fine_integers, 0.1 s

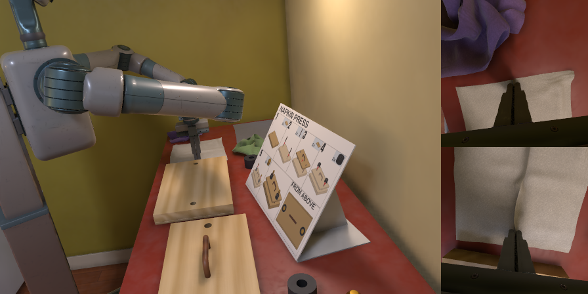R 516 47 13, 0 0 -100, 88 -48 0, 2. L 627 248 13, 0 0 -100, 88 -48 0, 2. Base. Camera -57 -1135 565, 47 81 -36, 83 -54 -14
51635,4743,1324,-27015,-15994,57,192,62738,24771,1325,27030,15967,21,190,0,0,0

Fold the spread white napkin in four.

51605,4725,1381,-26986,-15990,54,0,62705,24792,1301,27034,15972,-47,0,13,14,2
